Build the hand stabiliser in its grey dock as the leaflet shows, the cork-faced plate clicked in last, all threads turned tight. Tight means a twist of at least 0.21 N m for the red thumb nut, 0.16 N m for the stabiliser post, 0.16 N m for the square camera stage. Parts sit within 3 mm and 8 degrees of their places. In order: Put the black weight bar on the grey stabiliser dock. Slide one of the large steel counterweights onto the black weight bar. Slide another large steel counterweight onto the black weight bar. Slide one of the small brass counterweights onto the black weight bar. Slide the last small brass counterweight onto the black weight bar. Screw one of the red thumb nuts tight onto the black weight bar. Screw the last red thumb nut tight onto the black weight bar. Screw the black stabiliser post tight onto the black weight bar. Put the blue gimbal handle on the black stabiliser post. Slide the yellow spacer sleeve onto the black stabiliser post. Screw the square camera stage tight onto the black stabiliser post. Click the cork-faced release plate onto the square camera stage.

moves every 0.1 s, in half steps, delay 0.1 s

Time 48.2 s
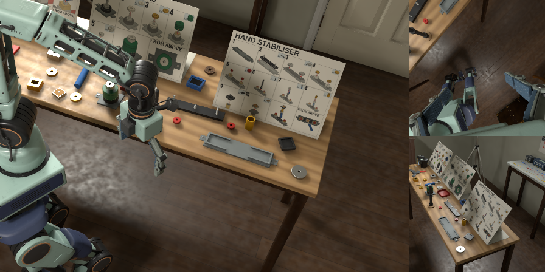C551 R487770448500600500566500425138e407665458

hold
B501498502
B505494509
B511489518
B516483527
B521478535
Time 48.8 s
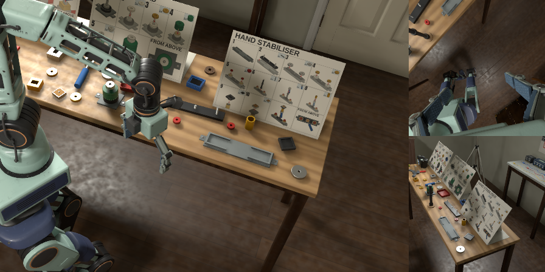C551 R492770451500600500568500427138e410665458

B525474542
B529471548
B531468551
B533466555
B534466557
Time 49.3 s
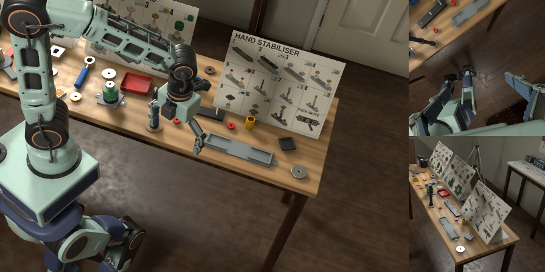C551 R512770466500600500580500440138e429665459

B534466557
B533467554
B530469550
B528471547
B524475541
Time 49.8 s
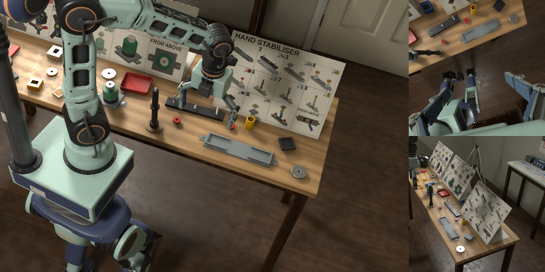C551 R532770489500600500590500457138e453665464

B520480533
B515484525
B509490516
B504495508
hold
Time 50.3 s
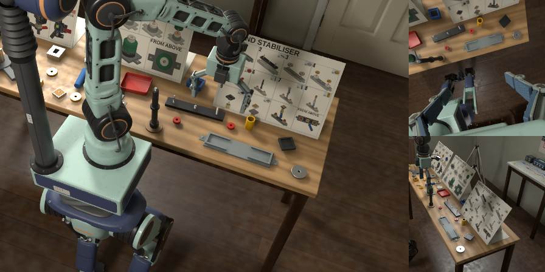C551 R541770501500600500594500467138e466665470

hold
hold
hold
R498514515500506500460
R495530533500512500460
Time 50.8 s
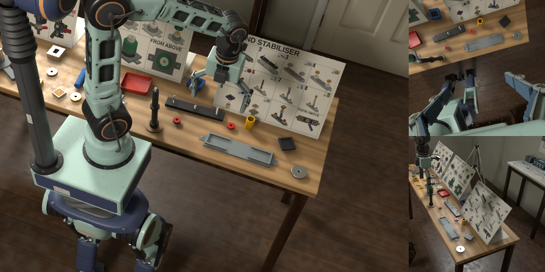C551 R540770501500600500594500466138e466665470

R492548555500522500460
R490560570500532500460
R490568576500540500460
R488572579502546499460
R489570581502550499467
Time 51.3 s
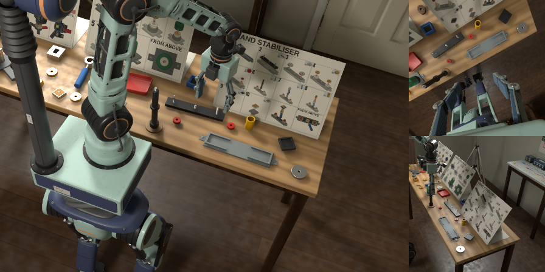C551 R538786518500600499581500441082e475666477

R490568578502554499500
R490568578502556499500
R490568578502558499500
R488570579502558499500
R490570578502558499500
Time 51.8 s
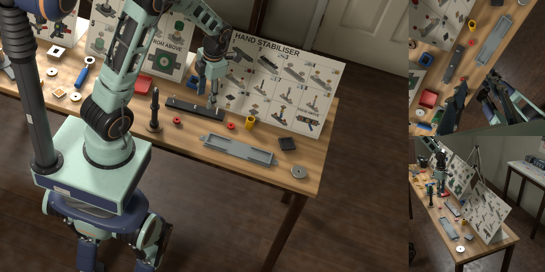C551 R535804539500600499541499409056e489672494

R490570578502556499500
R490570576502552499500
R489572574502550499500
R491576572502546499500
R491574561502538499500
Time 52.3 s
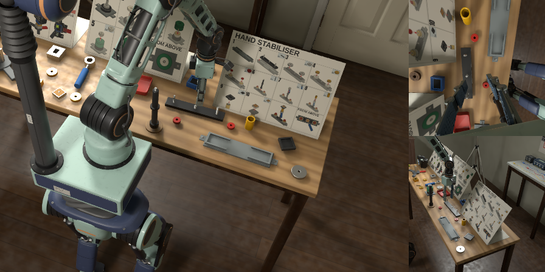C551 R532824560499600499493499400056e495685516

R494570550501530498500
R497554530501518498500
R500536513502510499500
R501516504
hold
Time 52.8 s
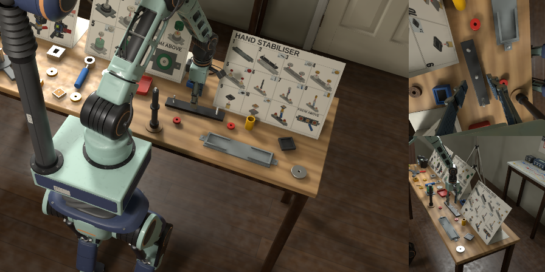C551 R531839569500600500473500404056e496697530

R500500500
hold
hold
hold
R500514500
R500530500
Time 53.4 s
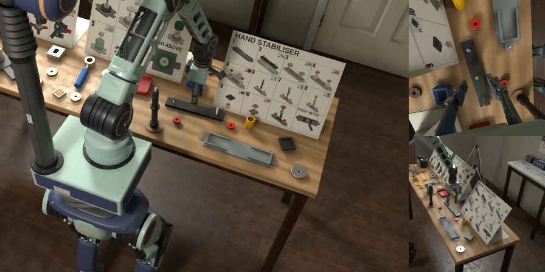C551 R531839569500600500473500404056e497698530

R500544500
R500548500500500500495
R500538500
R500524500
R500512500
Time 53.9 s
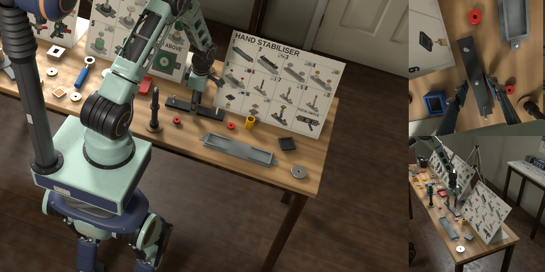C551 R531849569500600500473500404051e500705534

hold
R500500500
R500500500500500500460
R500500500500500500460
R500500500500500500460
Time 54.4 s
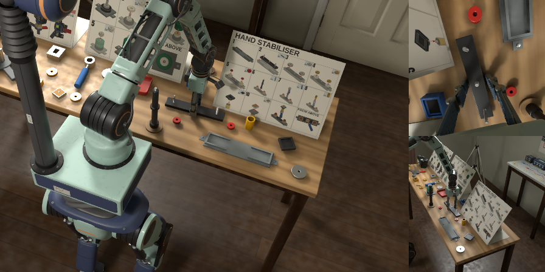C551 R531851569500600500473500404049e501706535

R500500500500500500460
R500500500500500500490
R500500500500500500490
R500500500500500500490
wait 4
R500480500
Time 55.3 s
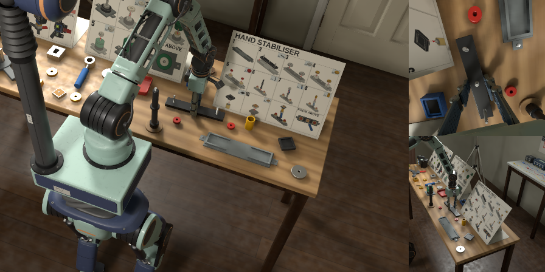C551 R531851569500600500473500404039e501706535

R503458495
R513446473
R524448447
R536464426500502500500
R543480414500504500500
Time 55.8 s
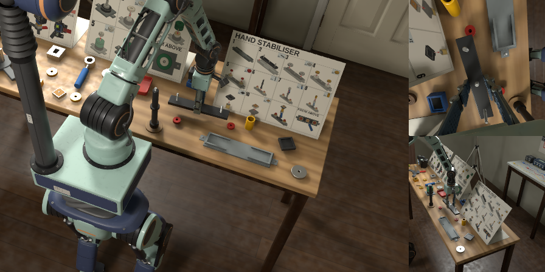C551 R535841562500600500473500404039e500698528

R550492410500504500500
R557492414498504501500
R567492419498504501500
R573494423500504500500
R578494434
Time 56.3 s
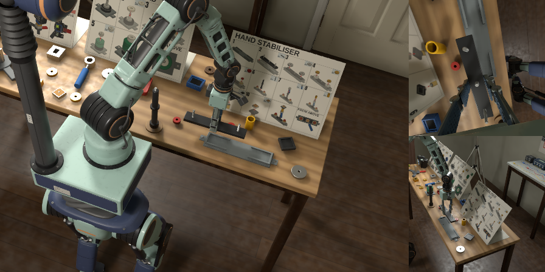C551 R550838538500600500469500405039e510693515

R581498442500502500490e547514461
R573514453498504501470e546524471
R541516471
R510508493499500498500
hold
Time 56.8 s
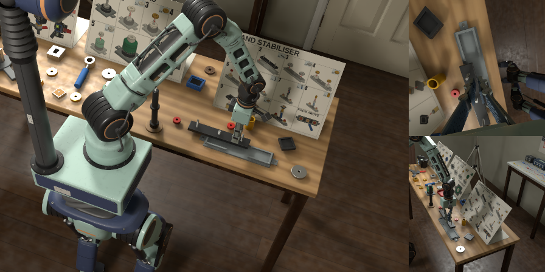C551 R566840526499600500467500406003e521697506

hold
hold
R485494511500500500540
R467488523500500500540
R450484536500498500540
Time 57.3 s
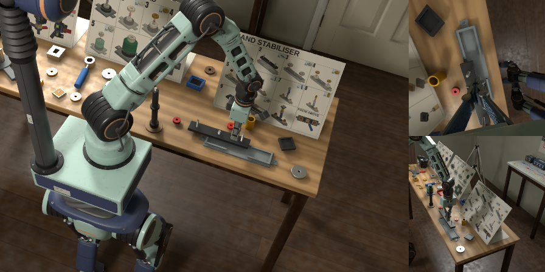C551 R564839528500600500467500405000e520696507

R443480540500498500540
R452484534500500500539
R469488522500500500500
R486496510
R495498504
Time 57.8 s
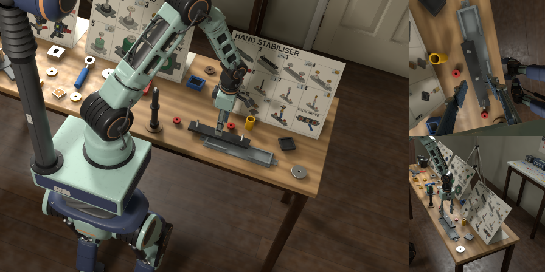C551 R553835536500600500468500405055e511692511

hold
hold
hold
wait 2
R501516502
R502532501
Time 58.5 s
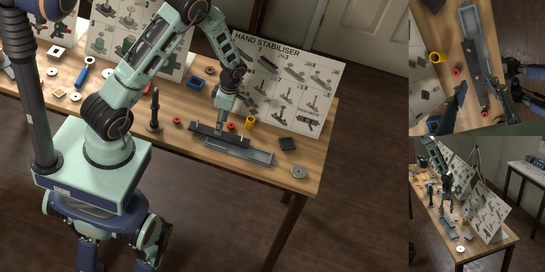C551 R552835536500600500468500405055e511691511

R502544499
R500546500500500500495
R500538500
R500526500
R500512500
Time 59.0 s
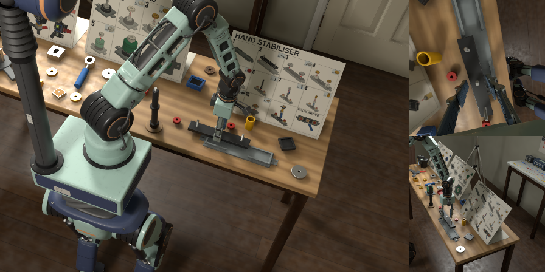C551 R553846536500600500468500405050e516698515

hold
hold
R500500500500500500460
R500500500500500500460
R500500500500500500460
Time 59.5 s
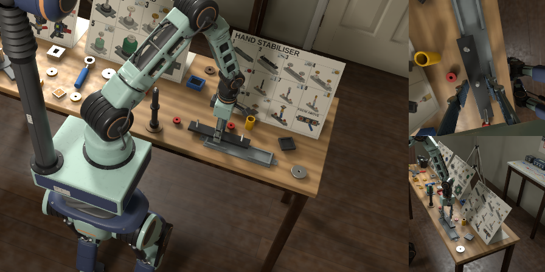C551 R553847536500600500468500405043e517699515

R500500500500500500460
hold
hold
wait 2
R503484497
R512468492
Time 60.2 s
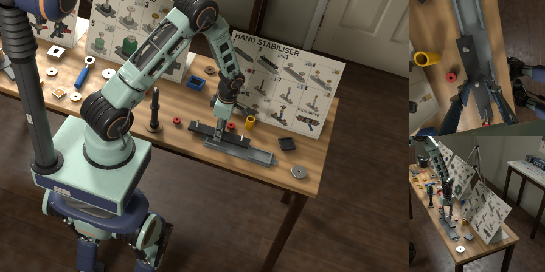C551 R553847536500600500468500405039e517699515

R540464473500502500500
R566472457
R577488450500502500500
R570504454
R545518470
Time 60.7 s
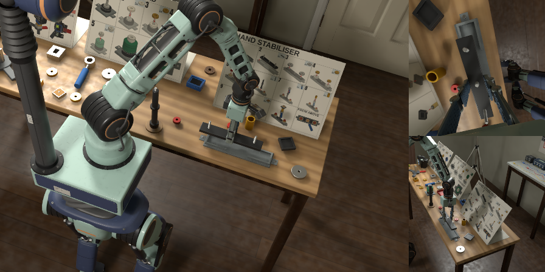C551 R565841529499600500467500405039e520698508

R521524485
R503516497
hold
hold
hold
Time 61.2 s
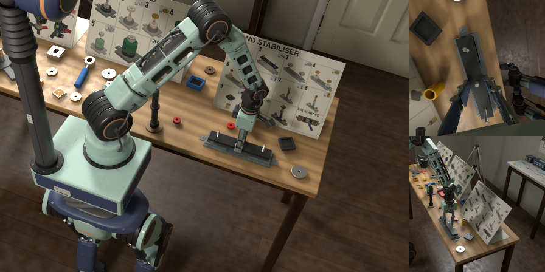C551 R571845524500600500467500406039e525702507

hold
R500502500
R499508498
R499514498
R500512500
R500506500
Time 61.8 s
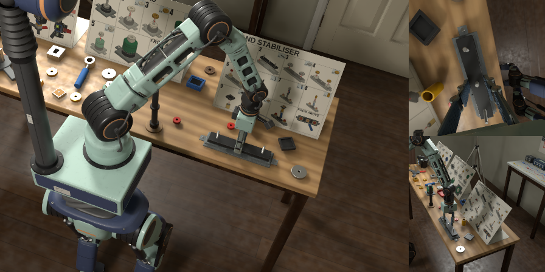C551 R571847524500600500467500406039e526703507

hold
hold
hold
R500500500
R500504500
hold
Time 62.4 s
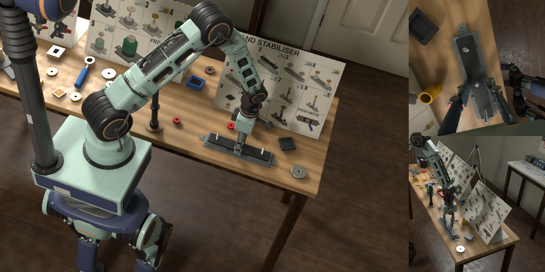C551 R571849524500600500467500406039e527704507

R500502500500502500512
hold
R500502500500500500500
hold
hold
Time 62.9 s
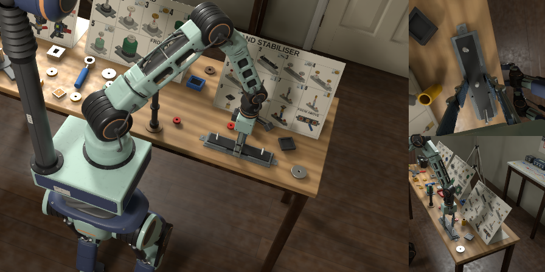C551 R571849524500600500467500406051e527705508

hold
R498480501
R500458500500500500521
R509448495
R524450489
R554462477
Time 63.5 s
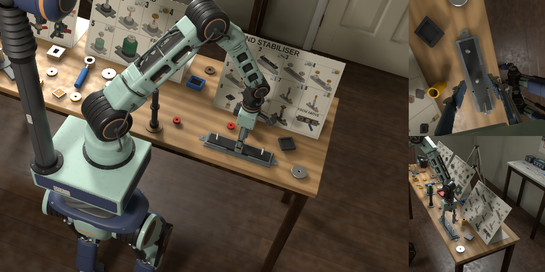C551 R572841523500600500467500406067e524700506

R580476467
R595488461
R595496461e546538467
R595500461
R596504458
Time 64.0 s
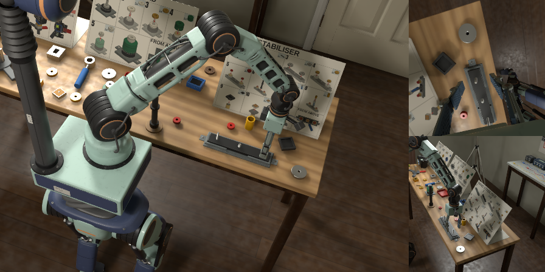C551 R594836514499600500467500406072e531704499

R594508459
R593510461
R585518464
R572526470
R547530482
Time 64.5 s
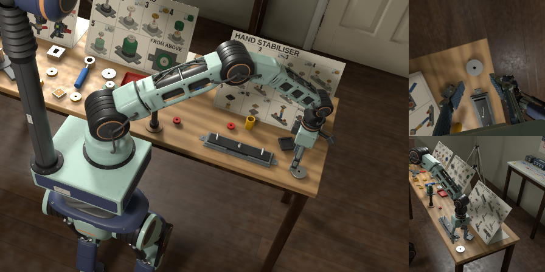C551 R618839504499600500467499406072e544722492

R525528492
R508518500
hold
hold
hold
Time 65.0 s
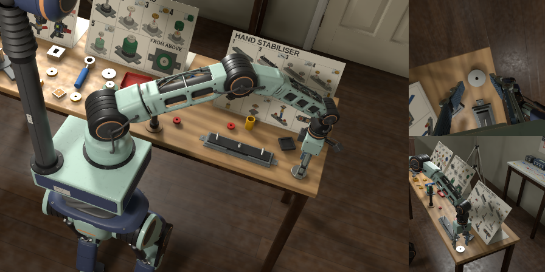C551 R623844502500600500467500406072e548731490

hold
R500516500
R502532499500500500495
R502538501
R501530502
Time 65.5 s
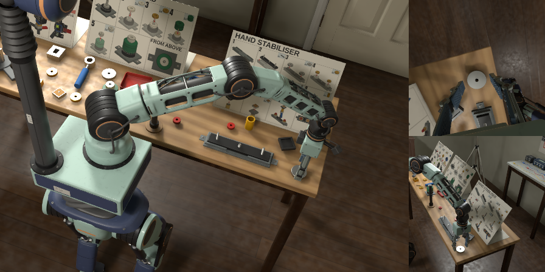C551 R623848502499600500467500406068e548733491

hold
R500504500
hold
R500500500500500500460
R500500500500500500460
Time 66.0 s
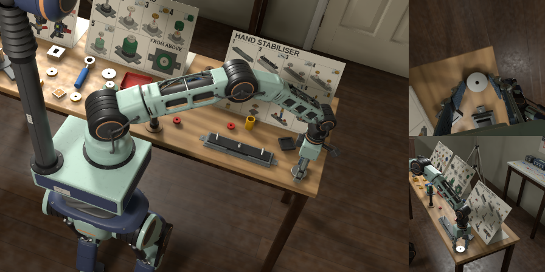C551 R623851502500600500467500406067e549736491

R500500500500500500460
R500500500500500500460
R500500500500500500490
R500500500500500500490
R500500500500500500490
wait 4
R498482501
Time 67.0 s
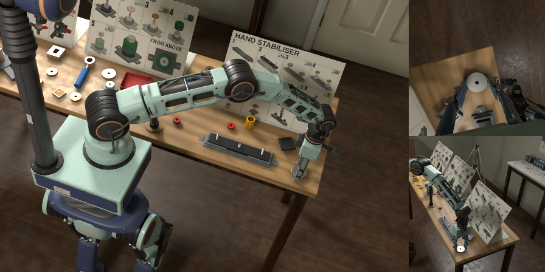C551 R623851502500600500467500406055e549736491

R494464502
R474446512
R451442523
R431444534
R421454535
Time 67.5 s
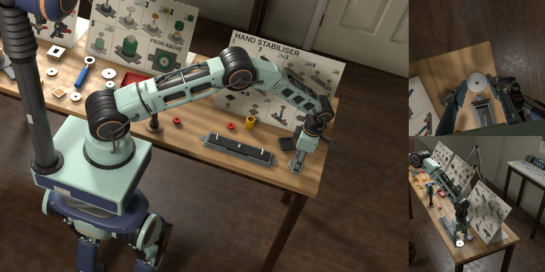C551 R618842505500600500467500406055e544724492

R414460539
R415466538
R425478535
R436492530
R460508519
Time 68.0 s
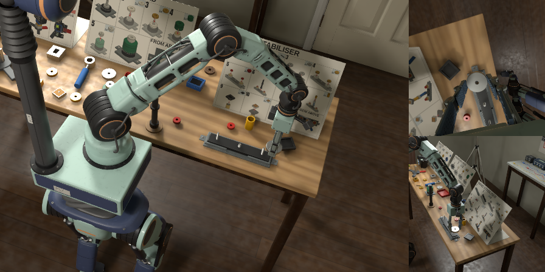C551 R596832515501600500467500406055e531704498

R481518508
R496514501
hold
R501498502
hold
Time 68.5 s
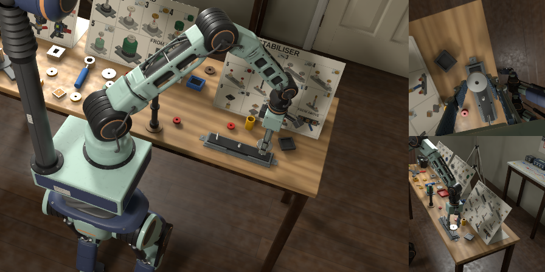C551 R591835517500600500467500406055e530703500

hold
hold
R501506498
R501512498
R500516500
R500514500
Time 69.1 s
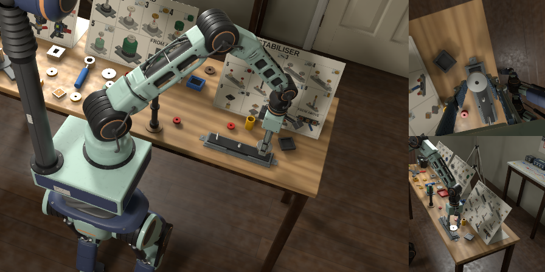C551 R591836517500600500467500406055e531704500

R500508500
hold
hold
R500516500
R500532500
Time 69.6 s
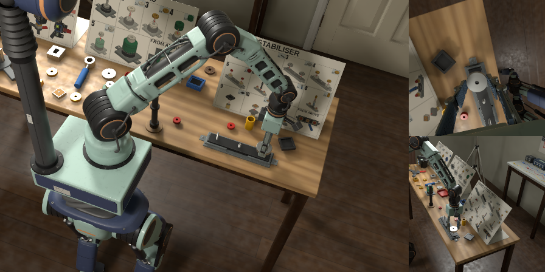C551 R591838517500600500467500406055e531705501

R500538500
R500528500
R500516500
R500508500499500498512
hold
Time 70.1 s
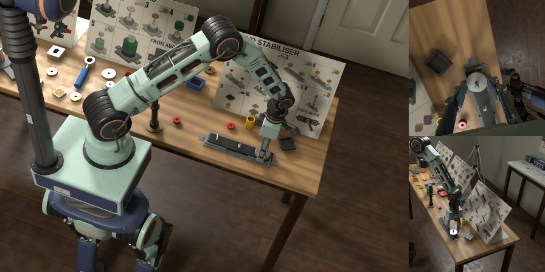C551 R591846517500600500467500406055e534710502

hold
hold
hold
hold
R498480501500500500505
R493462504
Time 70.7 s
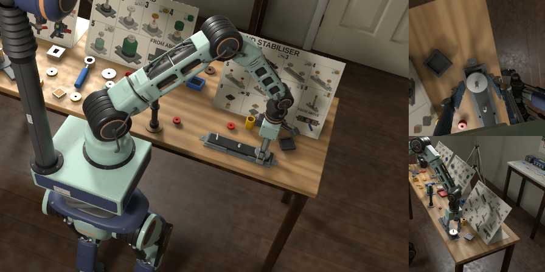C551 R591846517500600500467500406067e534710502

R470452519500496500500
R442456536501492502500e459452504
R423466549500490500500
R414476553500488500500
R411484556501486502500
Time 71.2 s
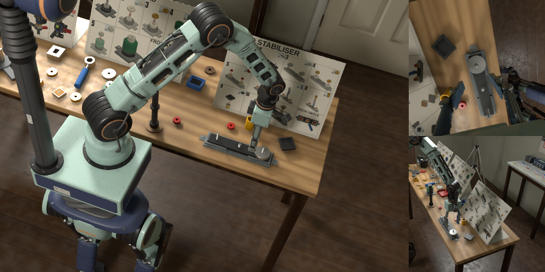C551 R580836524501600500471500404072e525699503

R409488557499486502500
R409490559498484501500
R407492560500482500500
R411496556501484502500
R411498556501482502500
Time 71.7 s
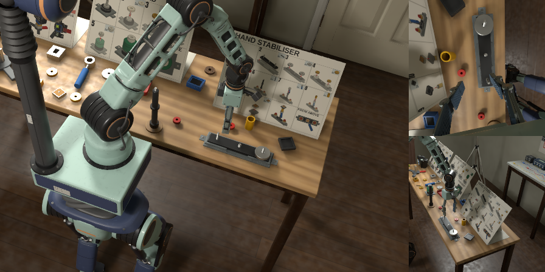C551 R555832539501600500485500401072e511691511

R409498557500482500500
R409496557500482500500
R409498557501480502500
R411500558501480502500
R409500559501480502500
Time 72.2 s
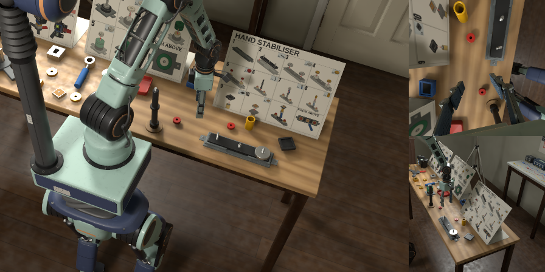C551 R530832555501600500503500400072e498688518

R407500560500480500500
R411500556500480500500
R411502556501480502500e464506526
R411502556501480502500e466508525
R407502560500482500500e460510527
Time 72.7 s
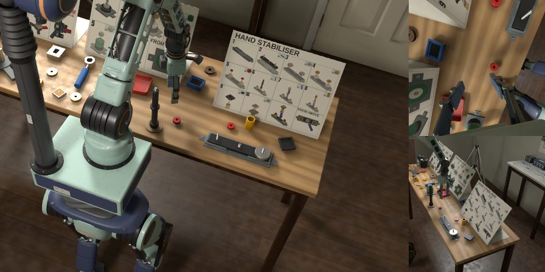C551 R506832570501600500521500402072e485689526

R407502560500482500500e456514528
R409504559501482502500
R411506556501482502500
R409506557500482500500
R409508557500484500500
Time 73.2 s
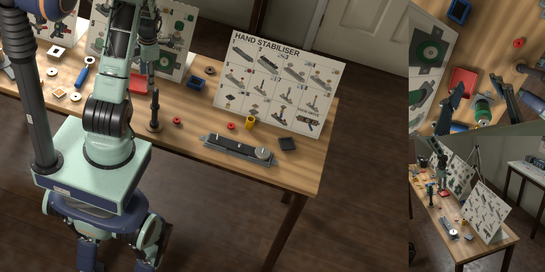C551 R481833586500600500538500408072e473693533

R409510557502486501500
R411516556502486501500
R414520555500486500500
R418526552500490500500
R430532544502492501500
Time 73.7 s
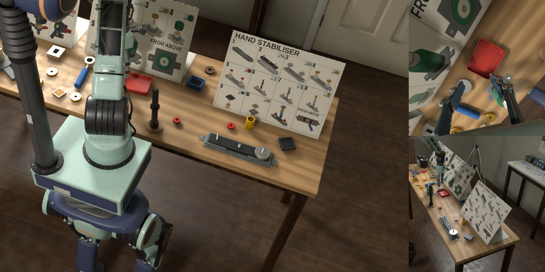C551 R457836602500600499551499414072e461702542

R456534528502494501500
R481532514
R495518504
hold
hold
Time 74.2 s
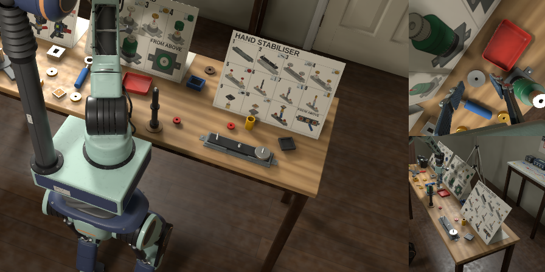C551 R446844608500600500554500416072e455711547

hold
hold
R499518502500498500500
R499534502500498500495
R498536501
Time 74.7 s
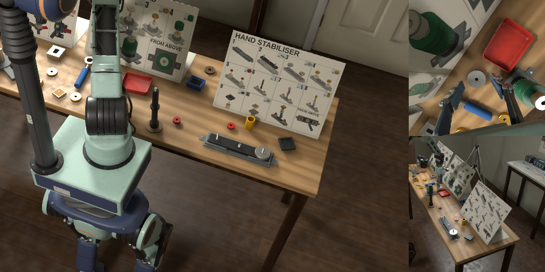C551 R446846608500600500555500416072e455712548

R498526501
R500514500
hold
R500500500
R500500500500500500460
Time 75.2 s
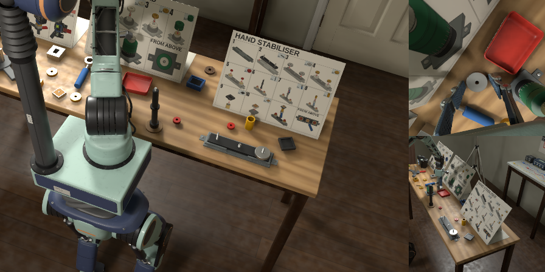C551 R446851609500600500555500416067e454716550

R500500500500500500460
R500500500500500500460
R500500500500500500460
R500500500500500500490
R500500500500500500490
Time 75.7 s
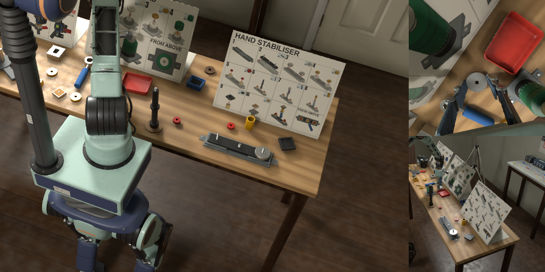C551 R446851609500600500555500416054e454716550

R500500500500500500490
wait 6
R502480499
R509458495
R534446481
R564448464
R586458453
